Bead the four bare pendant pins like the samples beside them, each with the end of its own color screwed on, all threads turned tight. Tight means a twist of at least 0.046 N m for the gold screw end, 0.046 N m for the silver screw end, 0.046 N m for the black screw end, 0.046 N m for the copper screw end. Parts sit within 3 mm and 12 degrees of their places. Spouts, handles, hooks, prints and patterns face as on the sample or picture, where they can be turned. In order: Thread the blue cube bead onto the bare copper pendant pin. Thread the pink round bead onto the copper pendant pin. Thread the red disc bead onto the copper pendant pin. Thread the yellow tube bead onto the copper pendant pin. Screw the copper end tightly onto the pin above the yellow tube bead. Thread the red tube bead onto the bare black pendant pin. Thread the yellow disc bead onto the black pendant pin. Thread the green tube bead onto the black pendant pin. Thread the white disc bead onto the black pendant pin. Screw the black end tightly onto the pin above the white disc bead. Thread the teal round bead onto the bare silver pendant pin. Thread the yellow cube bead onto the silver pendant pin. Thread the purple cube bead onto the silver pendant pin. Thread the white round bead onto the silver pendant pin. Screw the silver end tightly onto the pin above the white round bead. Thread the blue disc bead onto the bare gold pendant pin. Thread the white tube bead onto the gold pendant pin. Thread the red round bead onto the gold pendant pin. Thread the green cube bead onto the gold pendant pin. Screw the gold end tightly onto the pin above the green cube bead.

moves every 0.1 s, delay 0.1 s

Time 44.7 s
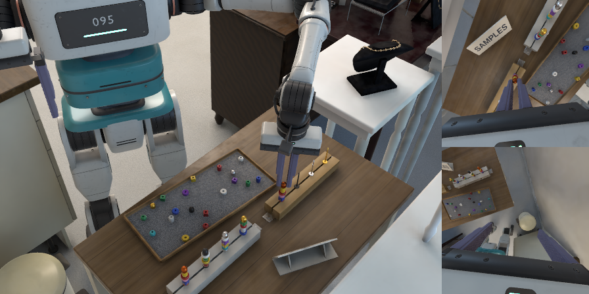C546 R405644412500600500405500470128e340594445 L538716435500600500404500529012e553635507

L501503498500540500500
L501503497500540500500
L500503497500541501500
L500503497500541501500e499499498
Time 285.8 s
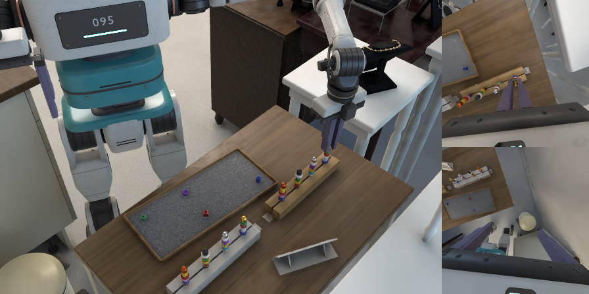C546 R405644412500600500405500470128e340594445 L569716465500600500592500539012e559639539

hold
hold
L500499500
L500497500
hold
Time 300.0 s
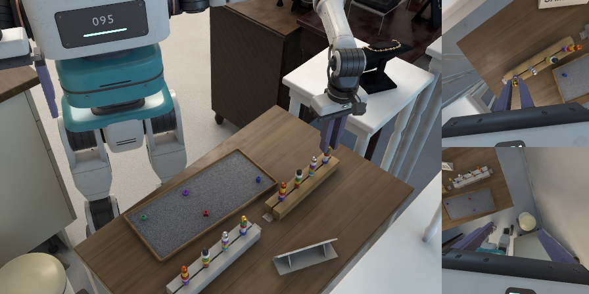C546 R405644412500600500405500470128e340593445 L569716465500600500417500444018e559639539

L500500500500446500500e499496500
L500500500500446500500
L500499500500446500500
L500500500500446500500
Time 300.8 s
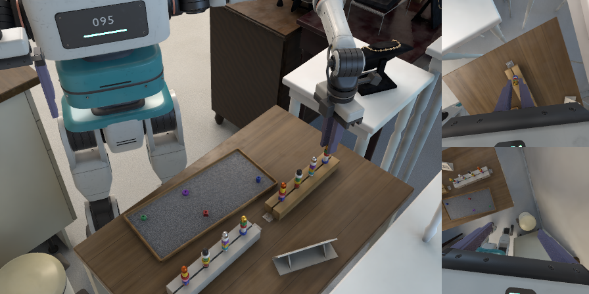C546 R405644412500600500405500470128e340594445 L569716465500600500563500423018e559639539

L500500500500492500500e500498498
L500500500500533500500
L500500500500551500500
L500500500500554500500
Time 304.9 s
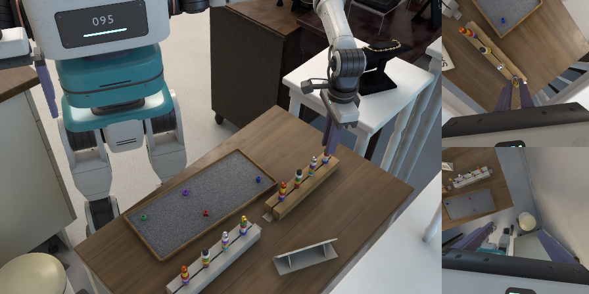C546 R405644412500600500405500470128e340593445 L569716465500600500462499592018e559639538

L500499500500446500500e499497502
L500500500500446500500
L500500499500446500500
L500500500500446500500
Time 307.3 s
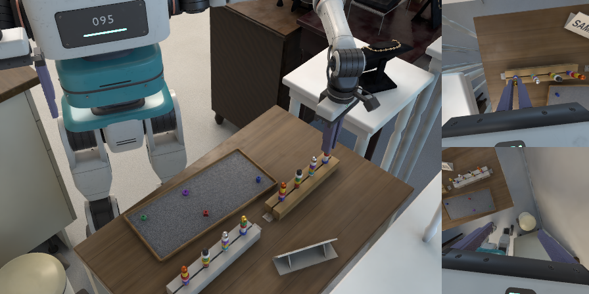C546 R405644412500600500405500470128e340593445 L569716465500600500419500442012e559639539

L500500500500554500500
L500500500500554500500
L500500500500554500500
L500500500500554500500
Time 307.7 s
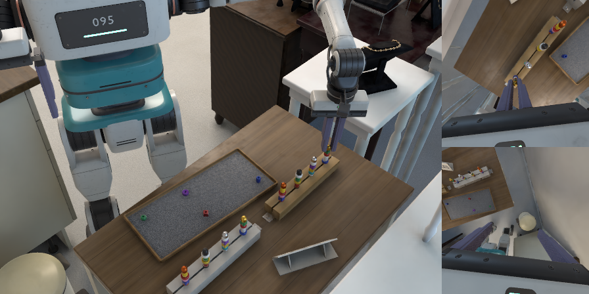C546 R405644412500600500405500470128e340594445 L569716465500600500402500521012e559639539

L500500500500554500500
L500500500500554500500e500499498
L500500500500554500500
L500500500500554500500
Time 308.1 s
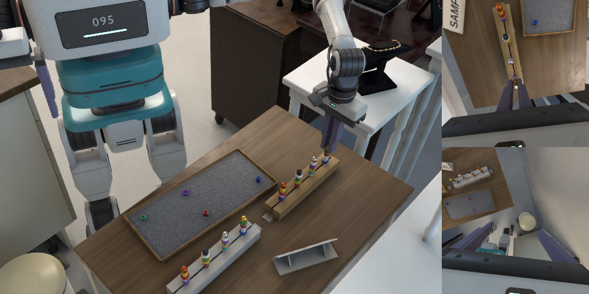C546 R405644412500600500405500470128e340593445 L569716465500600500450500586012e559639539

L500500500500554500500
L500500500500554500500e499496499
L500500500500554500500
L500500500500554500500
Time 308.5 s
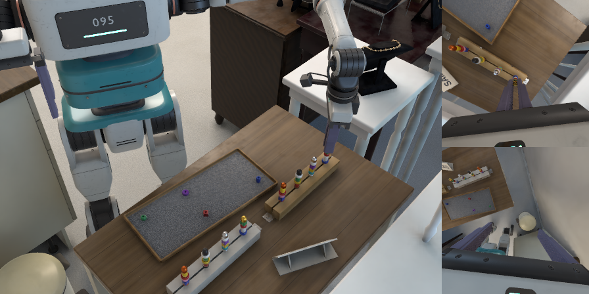C546 R405644412500600500405500470128e340594445 L569716465500600500530500595012e559639539

L500500500500554500510
L500500500500554500506
L500500500500550500500
L500500500500531500500
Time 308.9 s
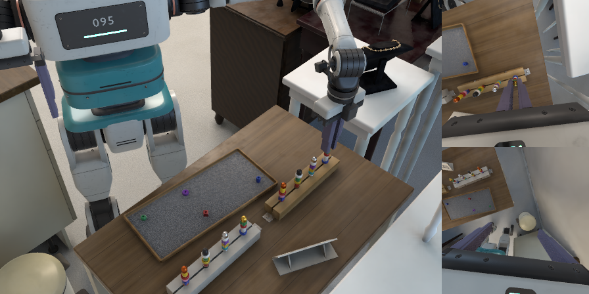C546 R405644412500600500405500470128e340594445 L569716465500600500590500544018e559639538

hold
hold
hold
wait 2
L500500500500477500500
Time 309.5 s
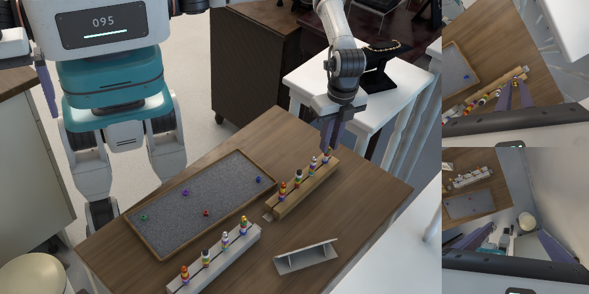C546 R405644412500600500405500470128e340594445 L569716465500600500593500536018e559639539

L500500500500454500500
L500500500500447500500e500498498
L500500500500446500500
L500500499500446500500
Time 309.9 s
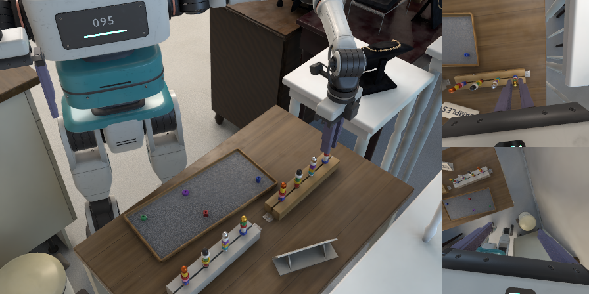C546 R405644412500600500405500470128e340594445 L569716465500600500552500586018e559639539

L500501500500446500500
L500500500500446500500
L500500501500446500500e500498499
L500500500500446500500
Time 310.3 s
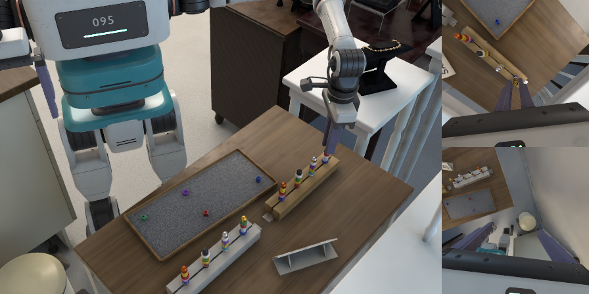C546 R405644412500600500405500470128e340593445 L569717465500600500471500596018e559639539

L500500499500446500500
L500500500500446500500
L500500500500446500500
L500500500500446500500e499497501
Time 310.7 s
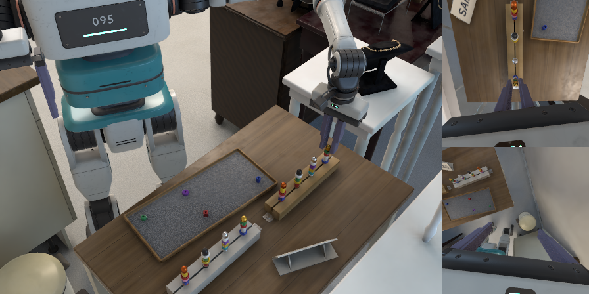C546 R405644412500600500405500470128e340593445 L569716465500600500410500543018e559639538

L500500500500446500500
L500499499500446500500
L500500500500446500500
L500500500500446499500
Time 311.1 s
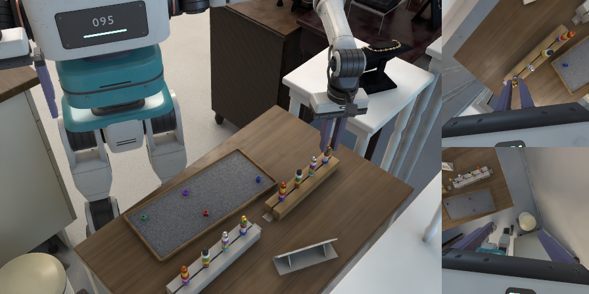C546 R405644412500600500405500470128e340594445 L569716465500600500407500462018e559639538

L500500501500446500500
L500500500500446500500e500498499
L500500500500446500500
L500500500500446500500
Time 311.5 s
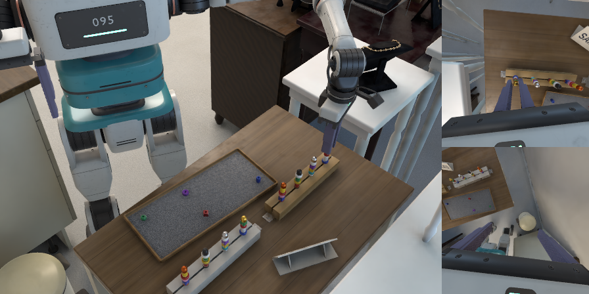C546 R405644412500600500405500470128e340593445 L569716465500600500466500406018e559639538

L500500500500446500500
L500500500500446500500e499496500
L500500501500450500500
L500499499500469500500
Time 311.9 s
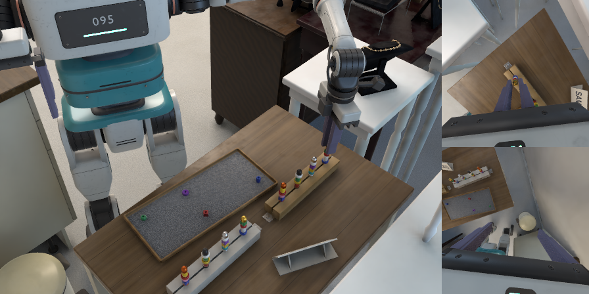C546 R405644412500600500405500470128e340594445 L569717465500600500546500411018e559638539

hold
hold
L500500500500500500490
hold
hold
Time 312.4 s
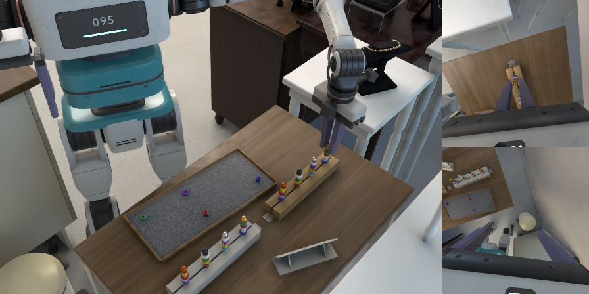C546 R405644412500600500405500470128e340594445 L569716465500600500561500421018e559638538

hold
hold
hold
hold
L500500500500500500496
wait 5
L500499500500523500500
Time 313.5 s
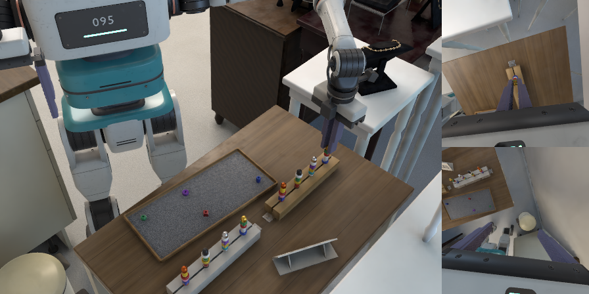C546 R405644412500600500405500470128e340594445 L569716465500600500561500421012e559638538

L500499500500547500500
L500498500500554500500
L500497500500553500500
L500497500500553500500
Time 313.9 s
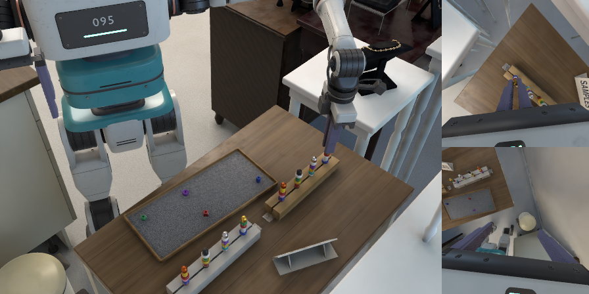C546 R405644412500600500405500470128e340594445 L569716465500600500489500401012e559639538

L500497500499554500500
L500497500499554500500e499496501
L500497500500554500500
L500497500500554499500
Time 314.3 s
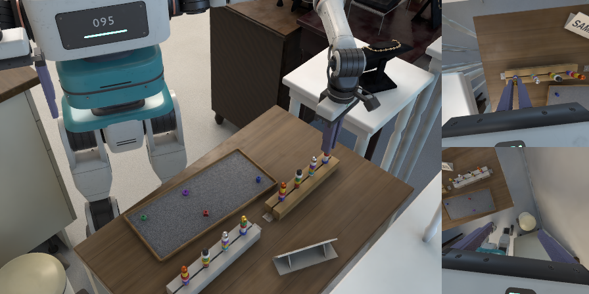C546 R405644412500600500405500470128e340594445 L569716465500600500419500441012e559638539

L500497500500554500500
L500497500500554500500
L500497500500554500500
L500497500500554500500
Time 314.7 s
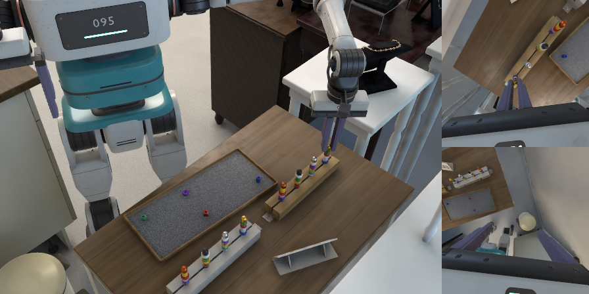C546 R405644412500600500405500470128e340594445 L569716465500600500402500520012e559639539

L500497500500554500500e500498500
L500497500500554500500
L500497500500554500500
L500497500500554500500
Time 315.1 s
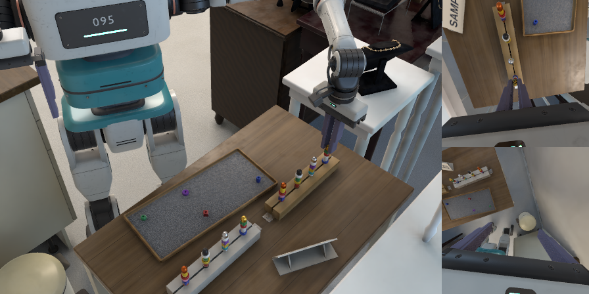C546 R405644412500600500405500470128e340594445 L569716465500600500449500586012e559639539

L500497500500554500500
L499497500500554500500e499496500
L500497500500554500500
L500497500500554500500
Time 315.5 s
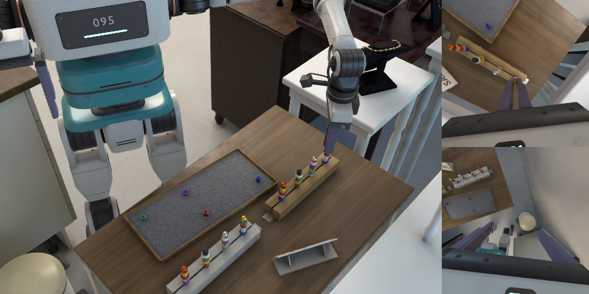C546 R405644412500600500405500470128e340594445 L569716465500600500530500596012e559639538

L500497500500554500500
L500497500500554500500
L500498500500551500500
L500498500500531500500
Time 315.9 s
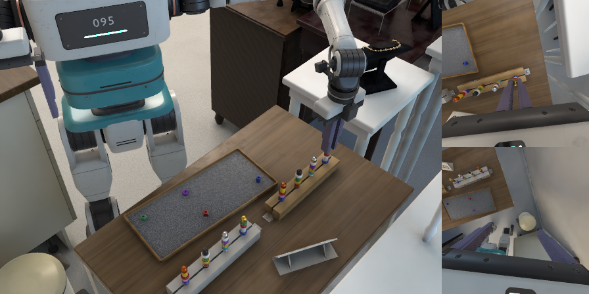C546 R405644412500600500405500470128e340594445 L569716465500600500590500544013e559639538

L500498501500511499500
hold
L500498501500500500500
L500500500500500500500
hold
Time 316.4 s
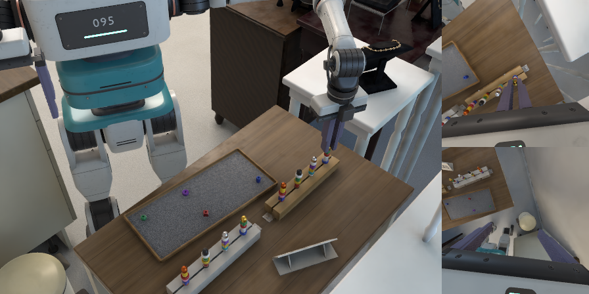C546 R405644412500600500405500470128e340594445 L569716465500600500593500536012e559640539

hold
hold
L500500501500500500510
L500500501500500500507
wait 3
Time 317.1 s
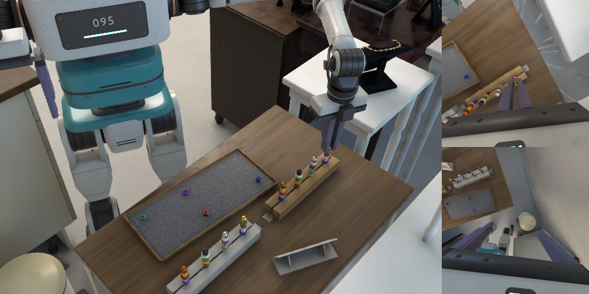C546 R405644412500600500405500470128e340594445 L569716465500600500593500535020e559640539

hold
L500499499
L500494500
L499488501
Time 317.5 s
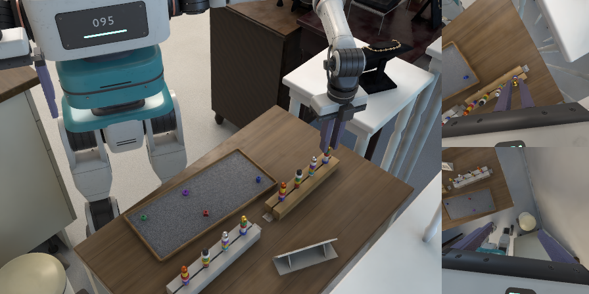C546 R405644412500600500405500470128e340594445 L569716465500600500593500535019e559639539

L498478504
L497467509501499500500
L495460515500497500500
L493458521500493500530
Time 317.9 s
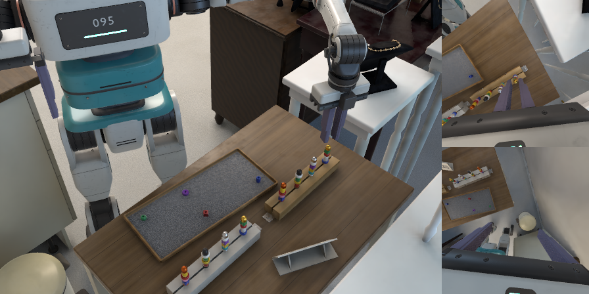C546 R405644412500600500405500470128e340594445 L568704468500600500593500537019e558639543

L493461523501489501500
L494467522501487501500
L495478516501488500500
L497488510501490500500
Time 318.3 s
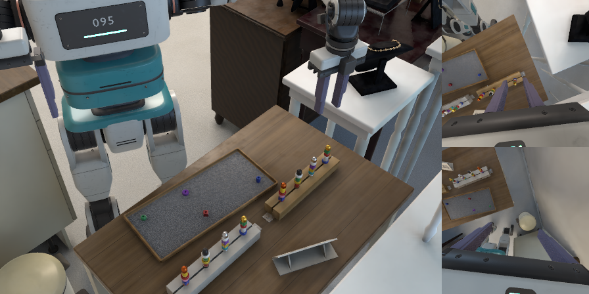C546 R405644412500600500405500470128e340594445 L565688477500600500586500552049e557640550

L498495505500494500500
L499499502
hold
hold
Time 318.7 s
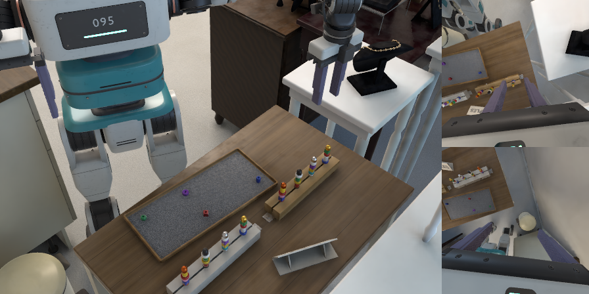C546 R405644412500600500405500470128e340594445 L564686479501600500582500558049e557641551

hold
hold
hold
hold
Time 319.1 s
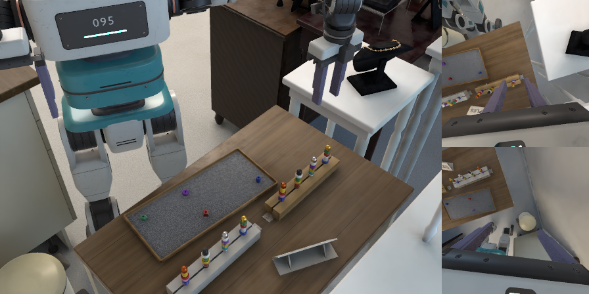C546 R405644412500600500405500470128e340594445 L564686479500600500582500558049e557641551

hold
hold
hold
hold
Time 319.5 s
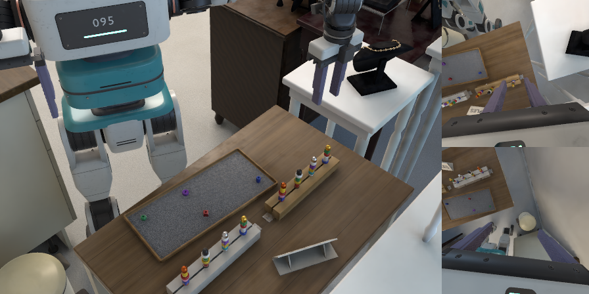C546 R405644412500600500405500470128e340594445 L564686479500600500582500558049e557641551

done
